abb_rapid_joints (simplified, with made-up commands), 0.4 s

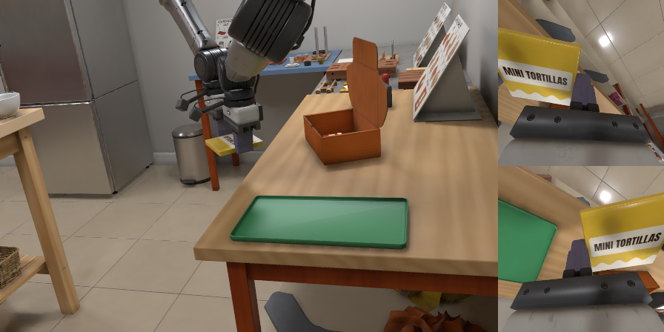R joints -41 4 -74 84 -39 -69 77, -188 85 115, -1 6 -100, -11 99 6, 0. L joints -67 33 -38 105 -34 -39 76, -203 213 116, 0 -7 -100, -10 99 -7, 0. Torso joints 640. Base. Camera -435 -967 469, 22 91 -35, 95 -28 -12
T_ROB_R: MoveAbsJ [-40.5,3.7,-74.3,84.3,-38.6,-69.4,77.5], v10, fine, tool0;
T_ROB_R: g_MoveTo 0.0;
T_ROB_L: MoveAbsJ [-66.5,32.9,-38.0,105.2,-34.2,-38.7,76.4], v10, fine, tool0;
T_ROB_L: g_MoveTo 0.0;
Set_torso [640.5];
Set_base [0.0,0.0,0.0];

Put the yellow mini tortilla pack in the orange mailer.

T_ROB_R: MoveAbsJ [-40.5,3.6,-74.4,84.4,-38.5,-69.2,77.5], v60, fine, tool0;
T_ROB_L: MoveAbsJ [-66.4,32.9,-38.2,105.3,-34.0,-38.5,76.3], v60, fine, tool0;
Set_base [9.3,13.4,-1.1];
